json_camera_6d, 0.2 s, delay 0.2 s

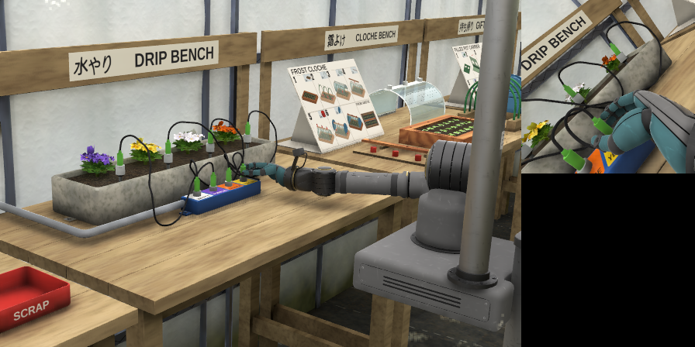R -40 -6 1976, -99 4 -13, -13 -20 97, 27, tips 13 21 105, 20 59 105, 6 60 105. Base. Camera 580, 3 -96 -26
{"arm": {"position": [-0.040, -0.006, 1.976], "rotation": [-0.014, -0.980, -0.199, -0.135, -0.196, 0.971], "gripper": 0.027, "thumb": [0.013, 0.021, 0.105], "index": [0.020, 0.059, 0.105], "middle": [0.006, 0.060, 0.105]}, "base": [0.000, 0.000, 0.000]}

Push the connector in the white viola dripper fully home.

{"arm": {"position": [-0.039, -0.006, 1.976], "rotation": [-0.014, -0.980, -0.199, -0.135, -0.196, 0.971], "gripper": 0.025, "thumb": [0.013, 0.020, 0.104], "index": [0.020, 0.058, 0.106], "middle": [0.006, 0.058, 0.105]}, "base": [0.000, 0.000, -0.001]}
